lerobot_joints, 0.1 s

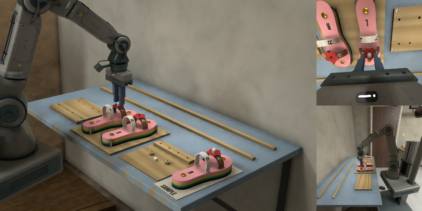R joints 39 11 17 117 -4 52 -8, 432 -164 103, 0 0 -100, 21 98 0, 26. Torso joints 393. Base. Camera -775 -1236 719, 75 55 -37, 60 -80 3
{"j1.pos": 38.9, "j2.pos": 10.9, "j3.pos": 16.9, "j4.pos": 117.2, "j5.pos": -3.9, "j6.pos": 52.4, "j7.pos": -7.9, "grip.pos": 24, "t1.pos": 392.9, "forward.pos": 0.0, "left.pos": 0.0, "turn_left.pos": 0.0}

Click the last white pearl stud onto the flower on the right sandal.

{"j1.pos": 41.8, "j2.pos": 9.8, "j3.pos": 15.4, "j4.pos": 116.4, "j5.pos": -3.1, "j6.pos": 54.2, "j7.pos": -12.8, "grip.pos": 25, "t1.pos": 392.9, "forward.pos": 0.0, "left.pos": 0.0, "turn_left.pos": 0.0}
